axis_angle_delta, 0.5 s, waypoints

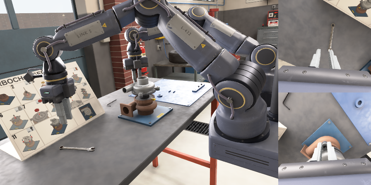R 541 64 137, 0 0 -100, -60 -80 0, 13. L 509 481 138, 0 -1 -100, 43 -90 1, 22. Base. Camera -55 775 394, 61 -73 -32, -78 -61 -10

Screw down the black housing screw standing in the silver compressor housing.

right position: 0.2 0.4 0.0; rotation: 0.00 0.00 1.00 45.8; gripper: 0.0
left position: 0.0 0.0 0.0
base: 0.0 0.0 0.0
